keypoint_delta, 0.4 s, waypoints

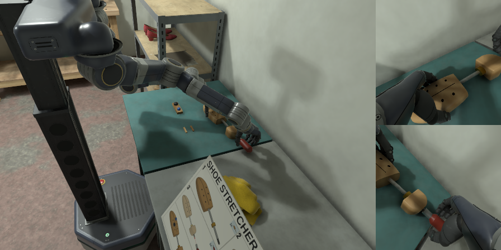R 276 720 735, -4 100 0, 82 4 57, 44, tips 15 18 124, 21 76 125, 4 76 125, -12 77 122, -27 78 109. L 170 733 952, 10 97 -23, -92 0 -39, 76, tips 16 -3 124, 21 -94 125, 4 -94 125, -13 -92 122, -28 -92 108. Base. Camera 1556, 3 65 76, 100 -4 0

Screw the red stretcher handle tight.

R464479481537510524541487514t499499500i500500500m500500500r500500500l500500500 L499499501514499504488499494t501451489i499530499m501512499r500506499l500501500 B500500500
